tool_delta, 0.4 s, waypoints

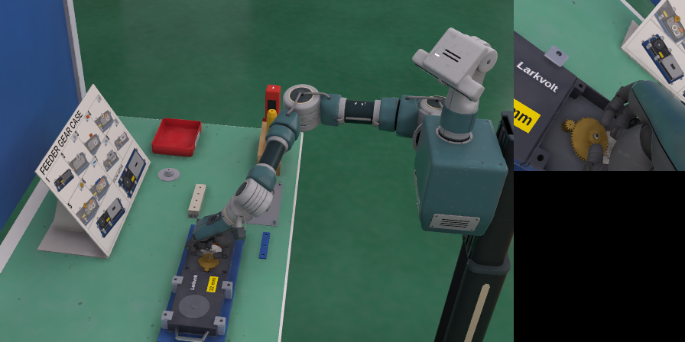R -86 1192 1206, 0 100 0, -99 0 11, 12, tips 17 28 106, 17 67 107, 6 43 74, -10 40 66, -21 39 59. Base. Camera 1236, 2 60 80, 100 -3 0

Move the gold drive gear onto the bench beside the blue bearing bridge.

R501501511500500500501t500500500i500500500m500500499r500500500l500500500 B500500500
